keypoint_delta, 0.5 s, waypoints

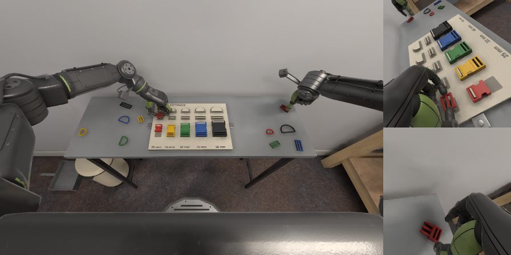R 452 532 458, 0 100 0, 74 0 67, 25, tips 15 19 125, 15 74 126, 6 43 74, -10 40 66, -21 39 60. L -139 544 406, -3 98 -17, -100 -2 1, 13, tips 18 -27 107, 18 -66 108, 6 -44 64, -10 -42 58, -22 -41 52. Base. Head 0 57. Camera 570, 0 84 54, 100 0 0

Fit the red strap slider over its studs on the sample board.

R499500500503499503496499497t499501500i500500500m500500500l500500500 L498500500513500500487500500t499497498i501504499m500500500r500500500l501501501 B500500500
